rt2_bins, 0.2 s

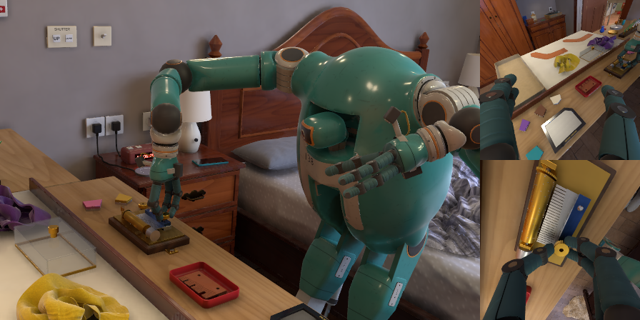R 490 -185 63, 1 1 -100, -90 -44 -1, 14, tips 0 -16 145, 12 14 146, -12 17 146. L 445 309 307, 76 -50 -41, -61 -78 -17, 126, tips 0 75 145, 12 -74 147, -12 -74 147. Base. Camera 1176 919 630, -61 -73 -31, -78 62 7

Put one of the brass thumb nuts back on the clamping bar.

0 127 127 128 128 130 36 255 128 128 128 128 128 128 128 128 128 128 128 128 128 128 128 0 128 128 128 128 128 128 128 128 128 128 128 128
